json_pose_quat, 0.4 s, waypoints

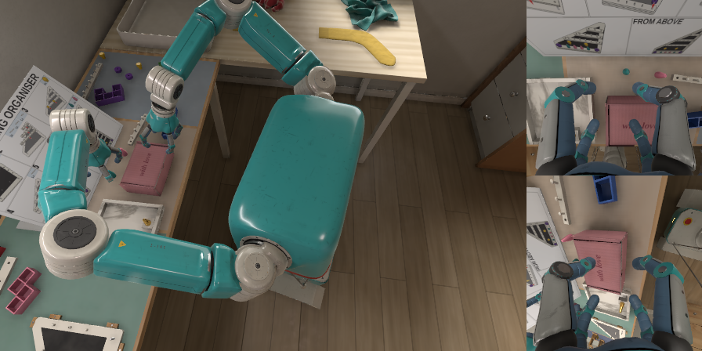R 461 -9 901, 27 22 -94, -82 56 -10, 70, tips 0 -42 123, 41 0 123, 0 41 123, -41 0 123. L 580 128 896, 21 4 -98, 82 -55 15, 69, tips 0 41 123, 41 0 123, 0 -41 123, -41 0 123. Base. Camera 15 337 1602, 15 -43 -89, -94 -33 0
{"right": {"position": [0.461, -0.009, 0.901], "rotation": [0.173, -0.466, 0.867, 0.037], "gripper": 0.070, "thumb": [0.000, -0.042, 0.123], "index": [0.041, 0.000, 0.123], "middle": [0.000, 0.041, 0.123], "ring": [-0.041, 0.000, 0.123]}, "left": {"position": [0.580, 0.128, 0.896], "rotation": [0.033, 0.873, 0.475, 0.102], "gripper": 0.069, "thumb": [0.000, 0.041, 0.123], "index": [0.041, 0.000, 0.123], "middle": [0.000, -0.041, 0.123], "ring": [-0.041, 0.000, 0.123]}, "base": [0.000, 0.000, 0.000]}

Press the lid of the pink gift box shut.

{"right": {"position": [0.466, -0.066, 0.928], "rotation": [0.172, -0.466, 0.867, 0.036], "middle": [0.000, 0.042, 0.123], "ring": [-0.042, 0.000, 0.123]}, "left": {"position": [0.548, 0.179, 0.927], "rotation": [0.031, 0.874, 0.475, 0.100], "gripper": 0.070, "thumb": [0.000, 0.042, 0.123], "index": [0.042, 0.000, 0.123], "middle": [0.000, -0.042, 0.123], "ring": [-0.042, 0.000, 0.123]}}
